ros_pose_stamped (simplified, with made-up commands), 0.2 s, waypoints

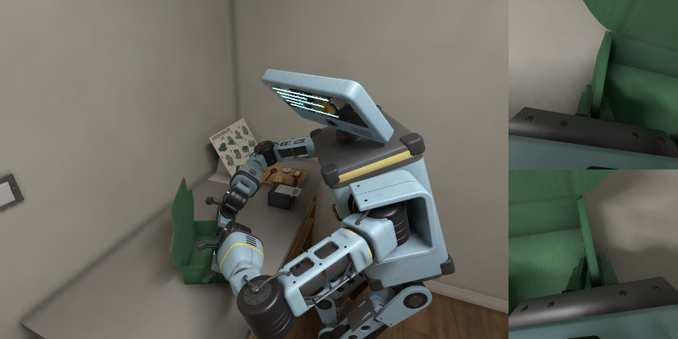R 567 -97 23, 53 -11 -84, 12 -97 21, 25. L 538 151 27, 53 6 -84, 11 -99 0, 9. Base. Camera 304 798 754, 9 -89 -44, -100 -9 -2
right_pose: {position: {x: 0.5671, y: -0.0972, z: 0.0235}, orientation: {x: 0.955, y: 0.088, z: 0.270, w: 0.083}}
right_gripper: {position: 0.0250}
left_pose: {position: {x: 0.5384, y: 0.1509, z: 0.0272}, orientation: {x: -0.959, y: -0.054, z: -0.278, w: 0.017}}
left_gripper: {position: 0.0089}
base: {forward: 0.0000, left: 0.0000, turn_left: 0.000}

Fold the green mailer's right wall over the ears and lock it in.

right_pose: {position: {x: 0.5700, y: -0.1019, z: 0.0022}, orientation: {x: 0.950, y: 0.085, z: 0.287, w: 0.090}}
right_gripper: {position: 0.0248}
left_pose: {position: {x: 0.5380, y: 0.1531, z: 0.0163}, orientation: {x: -0.959, y: -0.046, z: -0.279, w: 0.019}}
left_gripper: {position: 0.0000}
base: {forward: 0.0000, left: 0.0001, turn_left: 0.000}
